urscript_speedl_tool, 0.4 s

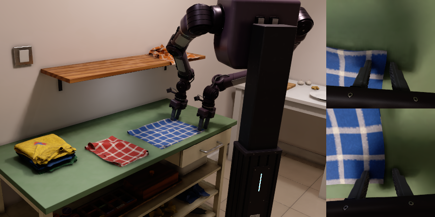R 250 698 1699, -13 99 4, 68 6 73, 43. L 98 697 1836, -18 98 8, 67 6 74, 34. Base. Camera 1492, 1 33 94, 100 -4 0

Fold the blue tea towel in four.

speedl(in_tool([-0.001, -0.010, 0.001, 0.05, 0.00, -0.01]), a=5) # right
rq_move(196) # right
speedl(in_tool([0.000, -0.008, 0.001, 0.06, 0.01, 0.01]), a=5) # left
rq_move(197) # left
set_base([0.000, 0.000, 0.000])
